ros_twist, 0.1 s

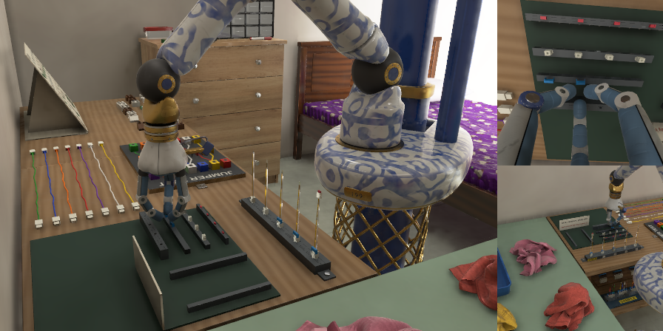R 511 -242 42, 0 0 -100, 85 53 0, 13, tips 0 -15 147, 12 7 146, -13 7 147. Camera 1073 298 430, -79 -50 -36, -54 84 1

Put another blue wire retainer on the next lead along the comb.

twist: {linear: {x: -0.001, y: 0.005, z: -0.029}, angular: {x: 0.00, y: 0.00, z: 0.07}}
gripper: {position: 0.013}
thumb: {thumb_x: 0.000, thumb_y: 0.000, thumb_z: 0.000}
index: {index_x: 0.000, index_y: 0.000, index_z: 0.000}
middle: {middle_x: 0.000, middle_y: 0.000, middle_z: 0.000}
